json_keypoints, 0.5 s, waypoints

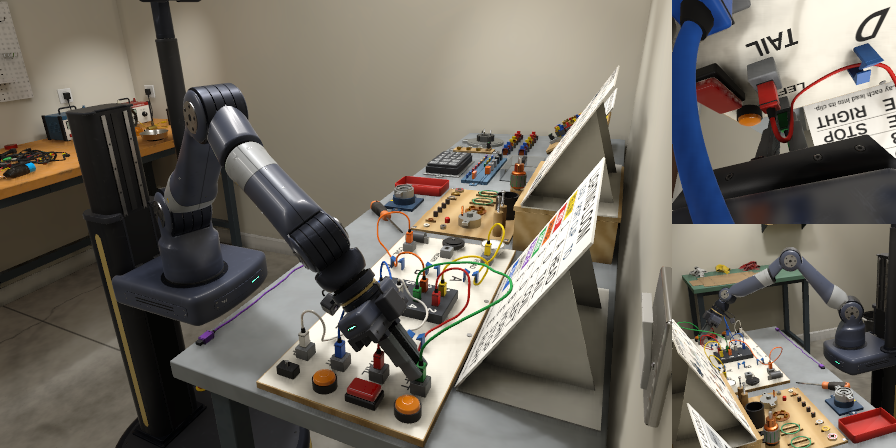R 722 -230 52, 64 0 -77, 0 100 1, 14. Base. Camera 924 -781 511, -46 81 -37, 88 48 -6
{"arm": {"points": [645.7, -230.1, 144.6, 722.3, -246.5, 52.1, 722.4, -212.9, 52.4]}, "base": [0.0, 0.0, 0.000]}

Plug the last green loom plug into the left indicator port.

{"arm": {"points": [645.7, -230.6, 144.5, 722.3, -252.4, 51.9, 722.5, -207.1, 52.5]}, "base": [-0.2, 0.0, 0.000]}
